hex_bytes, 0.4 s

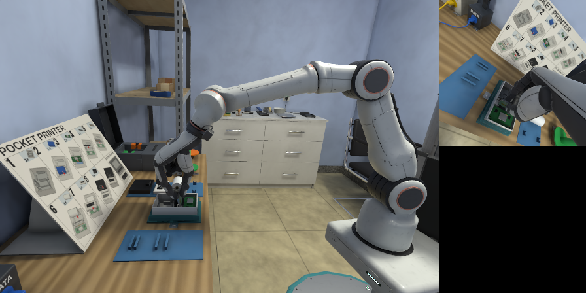R -114 351 634, 13 99 5, -99 13 -1, 1, tips 21 54 176, 33 75 178, 9 76 178, -14 60 80, -31 60 72. Camera 426, 1 30 95, 100 -4 0

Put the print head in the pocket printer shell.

7ED7E18446D883C766FFF800800800800800800800800800800800800800800800
